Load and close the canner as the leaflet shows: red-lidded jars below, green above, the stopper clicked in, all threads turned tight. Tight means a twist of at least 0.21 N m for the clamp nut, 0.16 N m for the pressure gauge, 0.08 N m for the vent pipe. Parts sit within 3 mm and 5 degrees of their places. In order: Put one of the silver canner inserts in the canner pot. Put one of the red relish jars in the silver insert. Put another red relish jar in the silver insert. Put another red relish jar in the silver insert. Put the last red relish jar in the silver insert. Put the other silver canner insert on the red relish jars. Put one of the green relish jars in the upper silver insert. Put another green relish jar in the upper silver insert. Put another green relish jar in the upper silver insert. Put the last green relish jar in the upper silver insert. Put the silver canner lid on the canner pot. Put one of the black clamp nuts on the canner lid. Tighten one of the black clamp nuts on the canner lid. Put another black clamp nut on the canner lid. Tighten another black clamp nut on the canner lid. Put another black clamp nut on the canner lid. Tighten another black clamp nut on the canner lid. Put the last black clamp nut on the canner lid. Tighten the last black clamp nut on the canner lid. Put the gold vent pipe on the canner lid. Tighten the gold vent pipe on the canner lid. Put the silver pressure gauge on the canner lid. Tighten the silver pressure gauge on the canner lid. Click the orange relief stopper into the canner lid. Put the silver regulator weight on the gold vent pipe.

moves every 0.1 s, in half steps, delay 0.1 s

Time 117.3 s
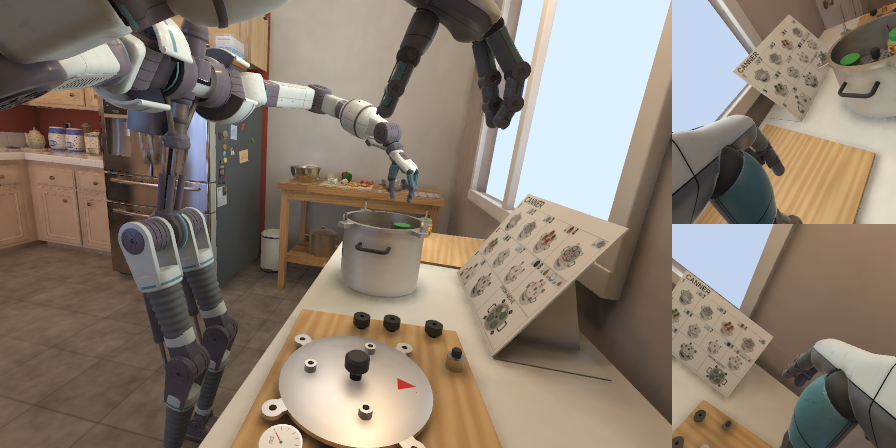C514 R534485362500600500600500491119t521486652i534629654m509630655e410483339 L566542555502600505435498576036t521481653i522403655m508446593e474451650

L539524593503492495500e473514520
L539524593503492495500e477512516
L537530594503492495500e485514513
L537528591503494495500
L535522583503494495500
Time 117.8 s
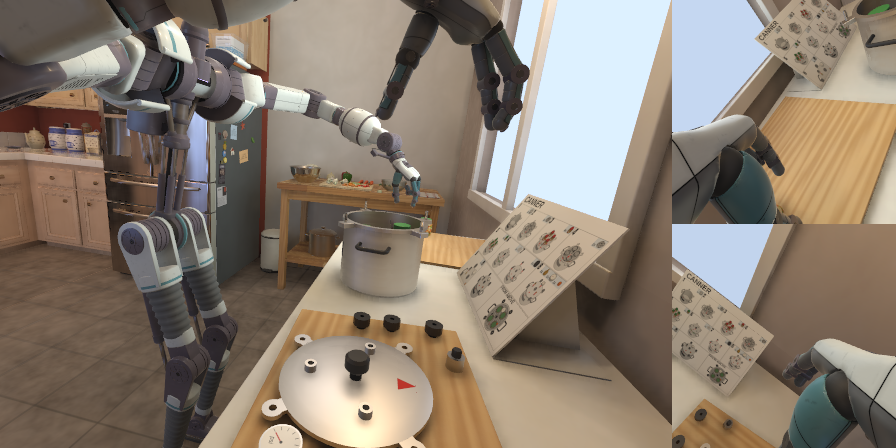C514 R534485362500600500600500491119t521486652i534629654m509630655e410483339 L577549580506600507430499571036t521481653i522403655m508446593e468455655

L529522572502494496500
L520532551
L512536529502498499500
L506532510
L503524503
